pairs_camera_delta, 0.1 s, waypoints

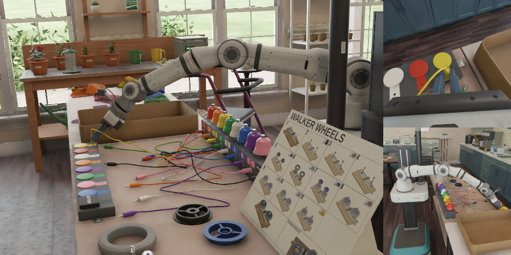R -349 35 1668, -66 72 20, 1 -26 97, 11. Base. Camera 1302, -4 -97 -26

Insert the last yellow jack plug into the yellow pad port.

position x=+0 y=+6 z=+1 rotation rx=-0.1 ry=+0.1 rz=-0.3 grip=-10 | base forward=+0 left=+0 turn_left=+0.0
